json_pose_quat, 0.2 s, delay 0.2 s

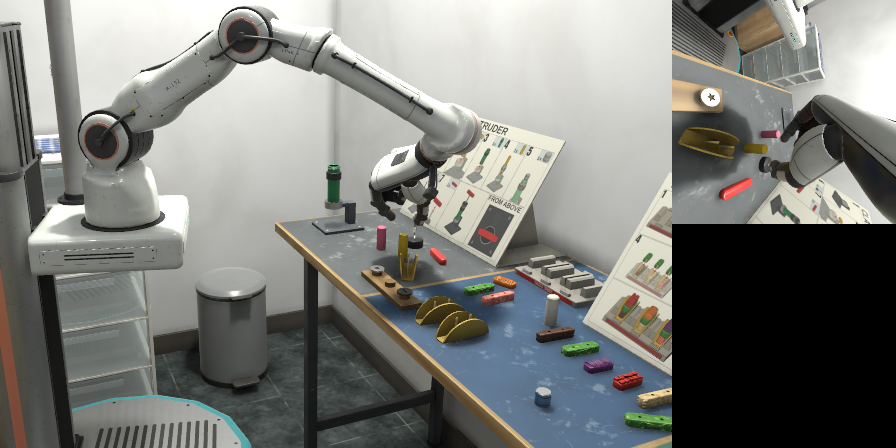R 654 -58 97, 33 47 -82, -81 58 1, 24, tips 22 34 176, 22 98 178, 9 62 105, -14 57 93, -30 56 84. Base. Camera 278 -1434 549, 15 94 -32, 99 -16 1
{"arm": {"position": [0.654, -0.058, 0.097], "rotation": [0.263, -0.434, 0.850, 0.140], "gripper": 0.024, "thumb": [0.022, 0.034, 0.176], "index": [0.022, 0.098, 0.178], "middle": [0.009, 0.062, 0.105], "ring": [-0.014, 0.057, 0.093], "little": [-0.030, 0.056, 0.084]}, "base": [0.000, 0.000, 0.000]}

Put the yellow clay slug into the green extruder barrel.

{"arm": {"position": [0.652, -0.055, 0.061], "gripper": 0.025, "thumb": [0.021, 0.034, 0.176], "index": [0.022, 0.100, 0.178], "middle": [0.009, 0.062, 0.106], "ring": [-0.014, 0.057, 0.094], "little": [-0.030, 0.055, 0.085]}}
